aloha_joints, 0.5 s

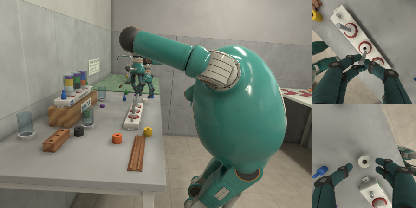R joints 85 74 -63 98 -90 87 53, 514 -301 63, 0 0 -100, -99 16 0, 53, tips 0 -36 145, 12 35 147, -12 35 147. L joints 122 29 -84 81 -72 89 53, 463 -47 147, -6 7 -100, 91 -40 -8, 0, tips 0 6 144, 12 -13 147, -12 1 143. Torso joints 433. Base. Camera 43 936 386, 29 -92 -28, -95 -32 7
[2.125, 0.510, -1.473, 1.422, -1.264, 1.549, 0.923, 0.00, 0.000, 0.006, 0.144, 0.012, -0.013, 0.147, -0.012, 0.001, 0.143, 1.476, 1.290, -1.104, 1.703, -1.574, 1.513, 0.918, 0.42, 0.000, -0.036, 0.145, 0.012, 0.035, 0.147, -0.012, 0.035, 0.147, 0.433, 0.000, 0.000, 0.000]

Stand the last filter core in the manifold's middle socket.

[2.116, 0.478, -1.497, 1.371, -1.261, 1.586, 0.897, 0.00, 0.000, -0.010, 0.135, 0.012, 0.011, 0.135, -0.012, 0.008, 0.138, 1.476, 1.289, -1.104, 1.703, -1.574, 1.513, 0.919, 0.42, 0.000, -0.036, 0.145, 0.012, 0.035, 0.147, -0.012, 0.035, 0.147, 0.433, 0.000, 0.000, 0.000]
